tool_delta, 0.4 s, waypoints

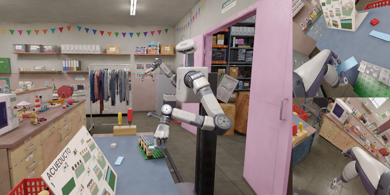R 19 70 1882, 0 100 0, -100 0 -7, 96, tips 15 -12 123, 21 106 124, 4 106 125, -13 107 122, -28 104 102. L 71 426 975, -1 100 6, 35 -5 94, 16, tips 18 -25 107, 17 -67 108, 6 -45 63, -10 -43 56, -22 -42 51. Base. Camera 522, 0 13 99, 100 0 0

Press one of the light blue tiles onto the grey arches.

R500500500 L528517453497501544485t500495498i501507497m500500500r500501500l500500500 B500500500
